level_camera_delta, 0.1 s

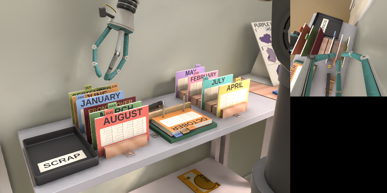R -127 210 750, -33 91 -23, -33 12 94, 21, tips 0 -17 200, 15 8 199, -15 9 200. Base. Camera 1144, -1 35 94, 100 2 0

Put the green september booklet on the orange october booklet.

R476506507514488484501t500500500i500500500m499500500
